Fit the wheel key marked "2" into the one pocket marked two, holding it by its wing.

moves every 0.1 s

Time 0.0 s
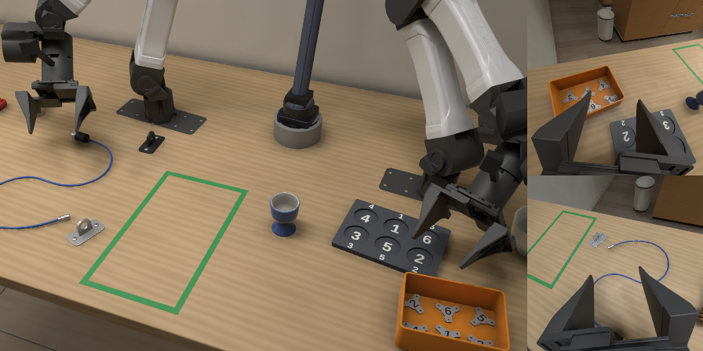C540 R407639444509560421402492483075 L562641375441557442435509575075

L500500500500500500494
L499500500500503497500
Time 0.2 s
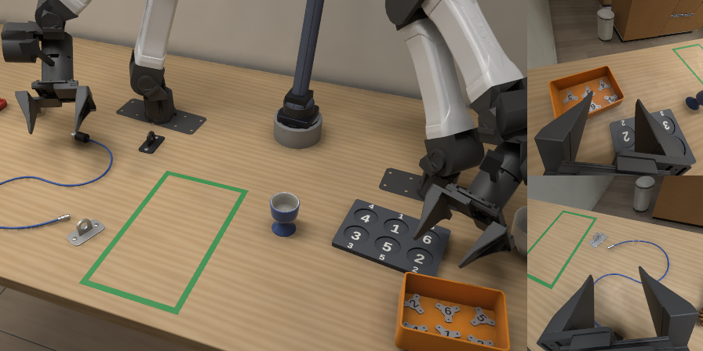C540 R407639444509560421402492483075 L562641375441557442435509575069

L496501499500508492485
L493502498499515485500
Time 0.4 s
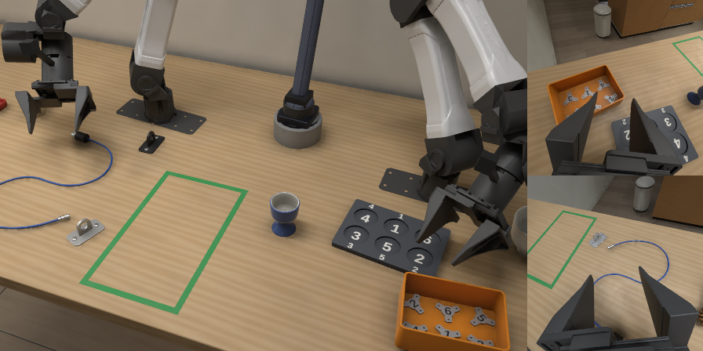C540 R407639444509560421402492483075 L561641375442561446441514579056

L491503498498521479487
L490504498498526476500
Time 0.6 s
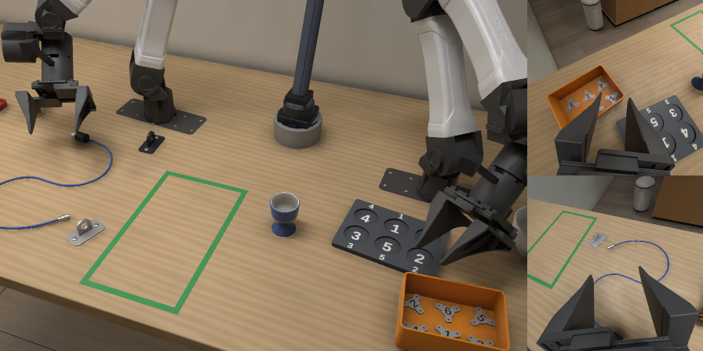C540 R407639444509560421402492483075 L559642374444569453456523587043

L490505499499528475488
L491506498499529476500
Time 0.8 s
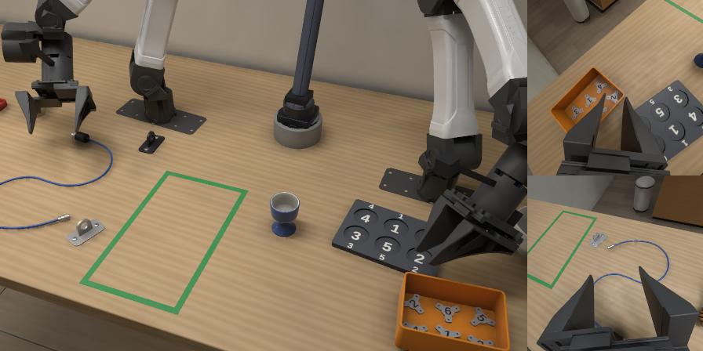C540 R407639444509560421402492483075 L557643374449578463478530593031

L493507498499529476488
L495507496499529477500
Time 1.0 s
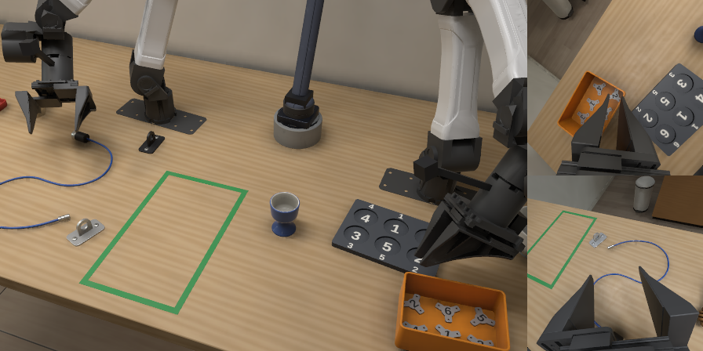C540 R407639444509560421402492483075 L556644373455585471501533595019

L498507495500530478500
L501508494500531479500
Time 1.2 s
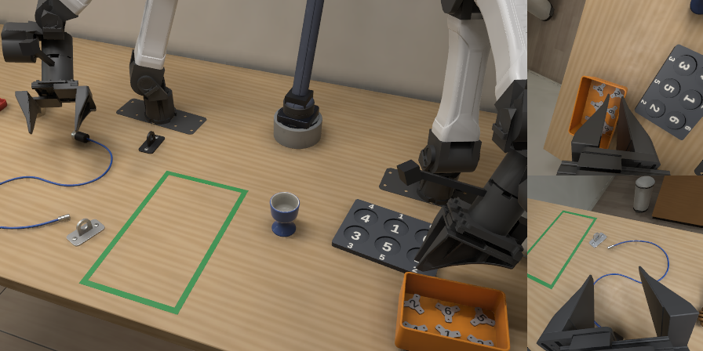C540 R407639444509560421402492483075 L556645372463591479525531592019

L503508494501532479500
L504508493501532480500
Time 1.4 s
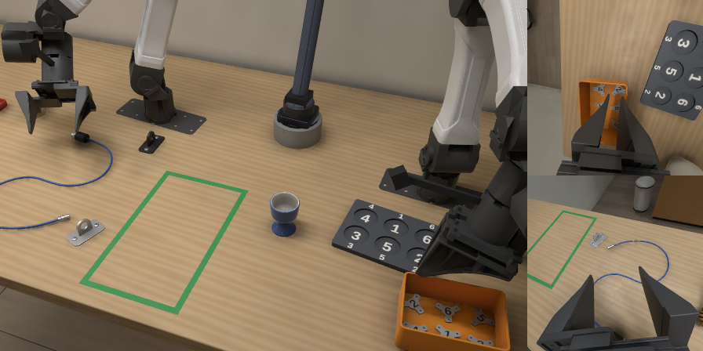C540 R407639444509560421402492483075 L557647370472595486548526584019

L505508492501532481500
L505508492501531482500
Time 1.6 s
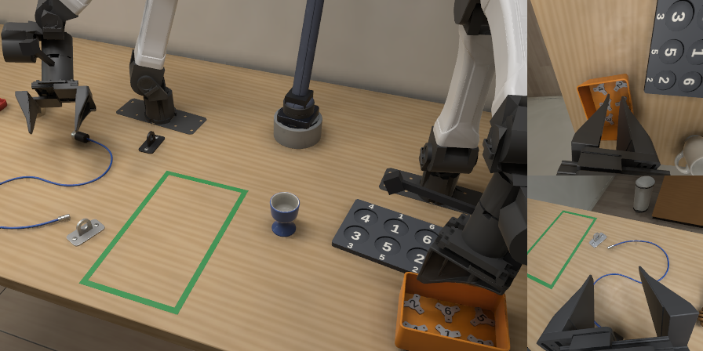C540 R407639444509560421402492483075 L558649369482598491567518572019

L505507493502528483500
L504506493502523486500
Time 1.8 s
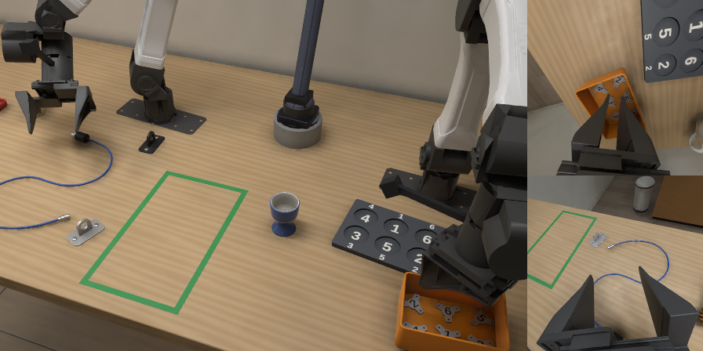C540 R407639444509560421402492483075 L558650367492600495581509558019

L503504495501516490500
L502502497501510495500
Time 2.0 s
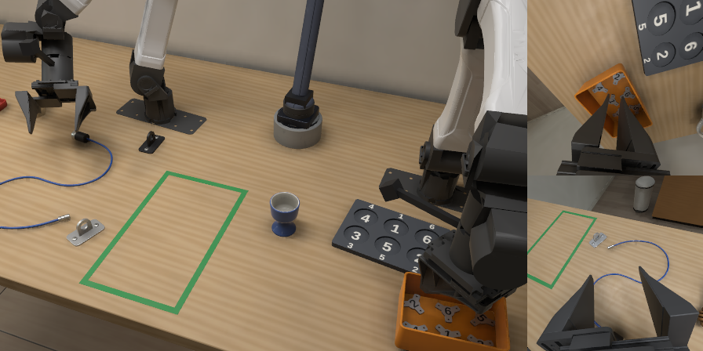C540 R407639444509560421402492483075 L559651366498600496586504550019

hold
L500501499500502499500
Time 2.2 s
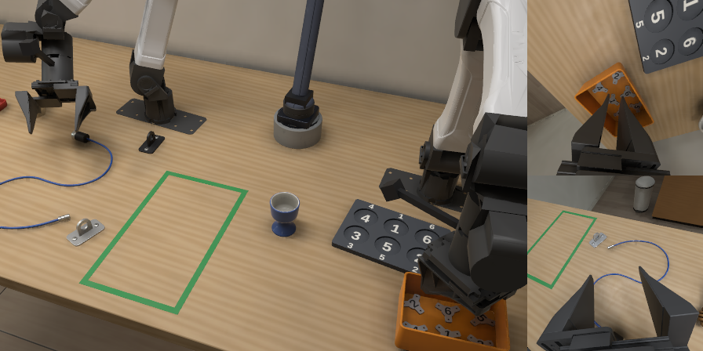C540 R407639444509560421402492483075 L559651366498600496588504548019

hold
hold
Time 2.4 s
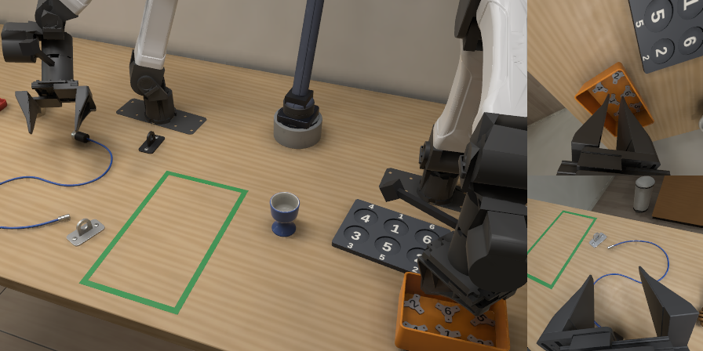C540 R407639444509560421402492483075 L559651366499600496588503548019

L499506501
L498513501501500501500
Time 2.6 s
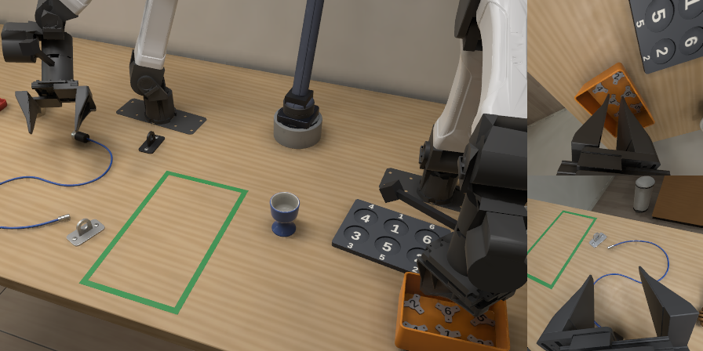C540 R407639444509560421402492483075 L559652366498600496588504548019

L498522502
L498528501501501501500
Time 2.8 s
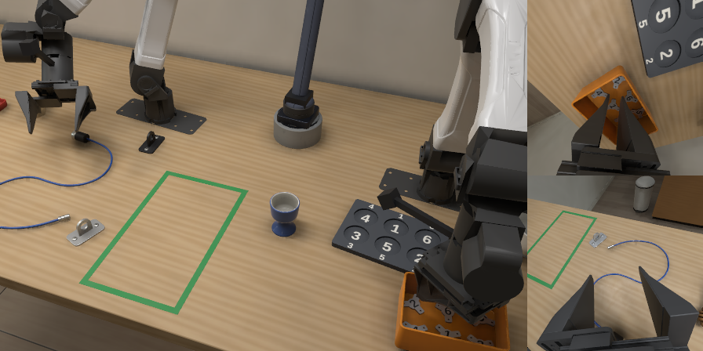C540 R407639444509560421402492483075 L558657366497600496588504548019

L499528501
L499523501
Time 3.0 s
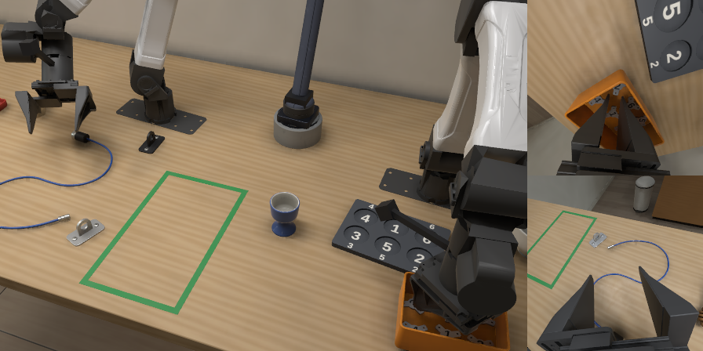C540 R407639444509560421402492483075 L558662366497600496588504547019

L500518501501500500500
L499513501
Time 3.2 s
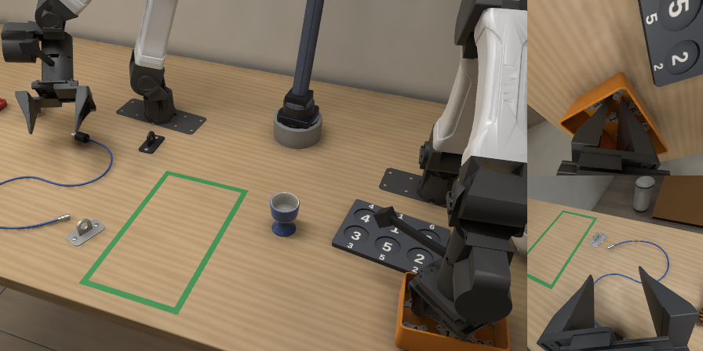C540 R407639444509560421402492483075 L558665366497600497588504547019

L500509501
L500505501
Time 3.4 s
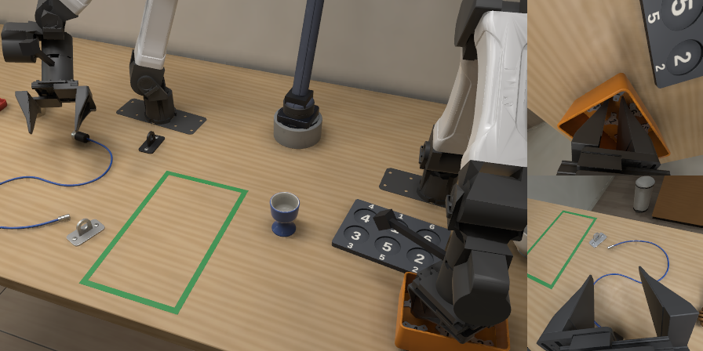C540 R407639444509560421402492483075 L558665366497600497588504547019

L499505502501500500481
hold
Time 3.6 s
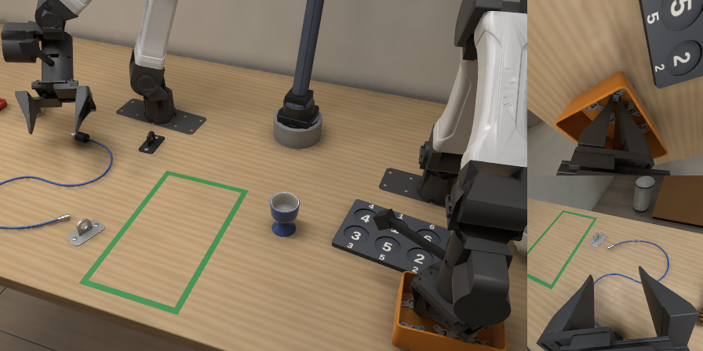C540 R407639444509560421402492483075 L558665366498600497588504547009

L500505501500500500500
hold
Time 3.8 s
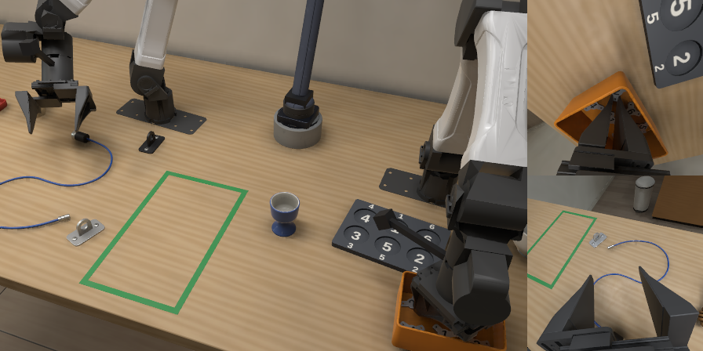C540 R407639444509560421402492483075 L558665366498600497588504547008

L499503500
L500497500
L501487499
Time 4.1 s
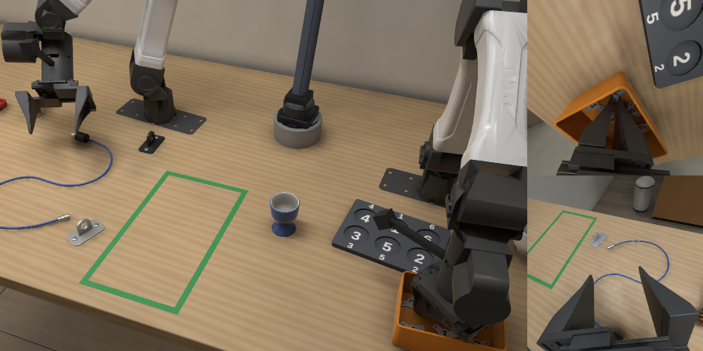C540 R407639444509560421402492483075 L559665367498600497588503548008

L500473498
L500463497
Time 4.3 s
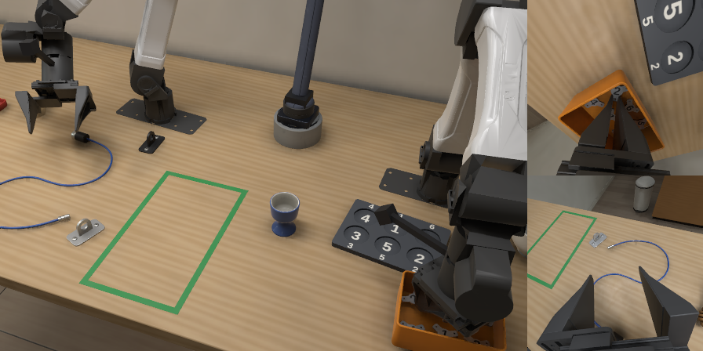C540 R407639444509560421402492483075 L559661367498600498588503548008

L500464498
L500472499
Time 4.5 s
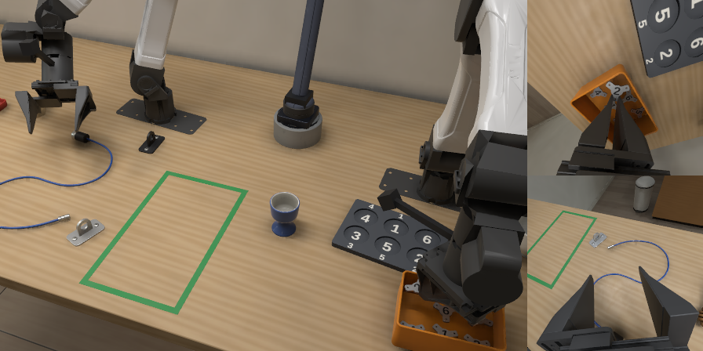C540 R407639444509560421402492483075 L559654366498600497588503547008

L500484500
L500492500
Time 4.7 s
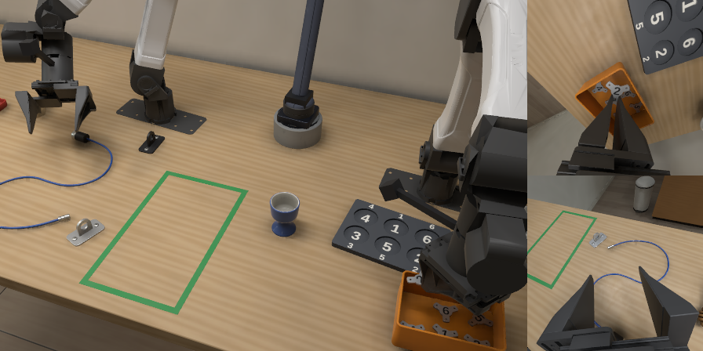C540 R407639444509560421402492483075 L558650366498600497588503547008

hold
hold
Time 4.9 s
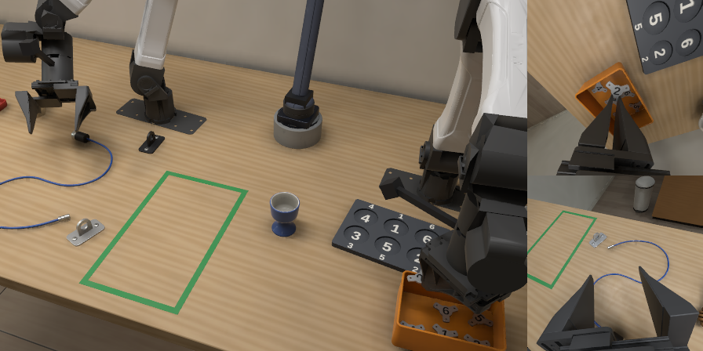C540 R407639444509560421402492483075 L559650366498600498588503547008

L504493510497497499500
L508490522496494498500
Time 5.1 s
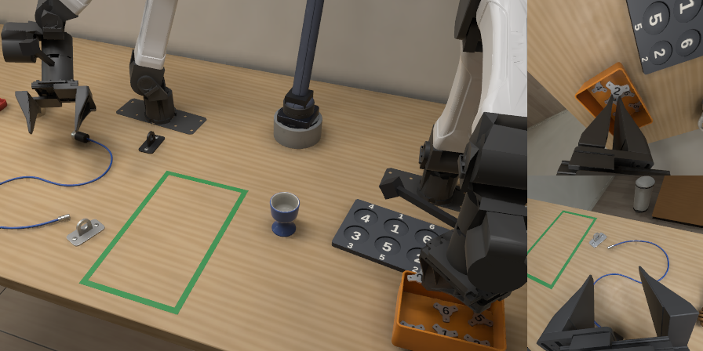C540 R407639444509560421402492483075 L559650367498600497588503548008

L512499534495491498500
L512514537495491497500
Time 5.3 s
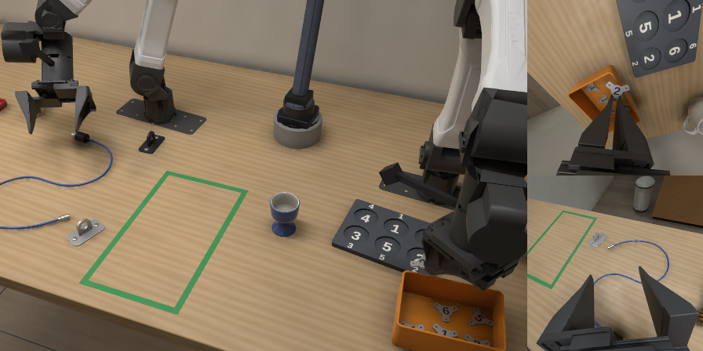C540 R407639444509560421402492483075 L561648373500600493585504553008

L513525538496491497500
L512527532496492497500
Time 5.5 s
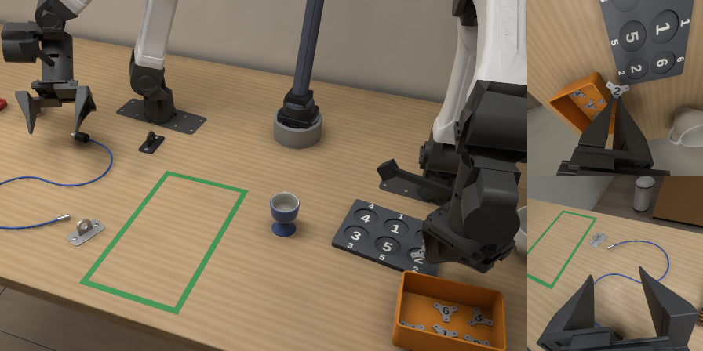C540 R407639444509560421402492483075 L564653381503599490581503558008

L508524525496493498500
L507519518497494498500
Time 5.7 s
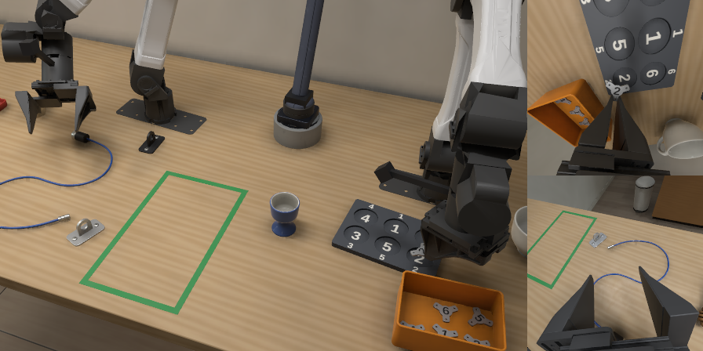C540 R407639444509560421402492483075 L566658386505599488579504562008

L504511510
hold
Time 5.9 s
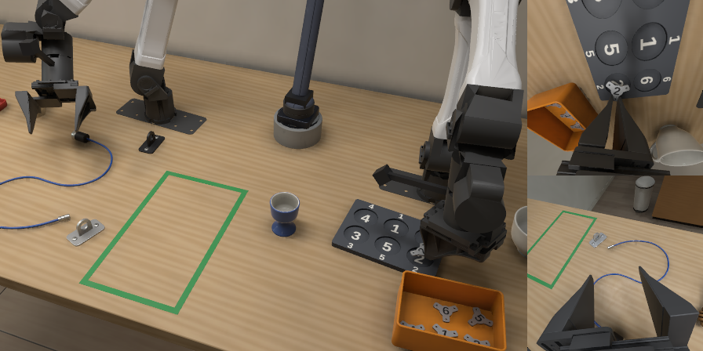C540 R407639444509560421402492483075 L567660389506599487577503564008

L500501501
hold
